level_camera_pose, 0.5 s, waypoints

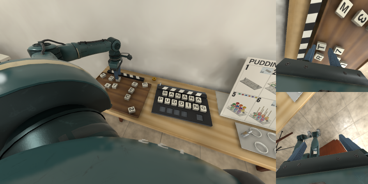R 409 263 -94, 0 100 1, 71 1 -71, 110. L -135 458 577, -2 100 0, -17 -1 -98, 42. Base. Head 45 47. Camera 509, 0 73 68, 100 0 0
R602566226500600501571501429110 L466615394498600500483499402042 B500500500 E500500

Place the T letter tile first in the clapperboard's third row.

L466621395498600500482499402042
